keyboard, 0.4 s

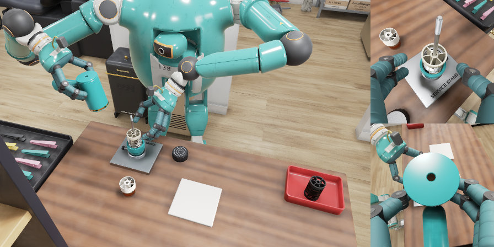R -265 484 657, 70 65 -30, -39 0 -92, 49, tips 0 -34 145, 12 34 146, -12 31 146. L -129 639 659, -63 69 -37, -51 0 86, 71, tips 0 45 145, 12 -44 147, -12 -43 146. Base. Camera 763, 1 69 73, 100 -1 0

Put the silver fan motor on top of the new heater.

R> x14 L> d38 r21 s39 q2
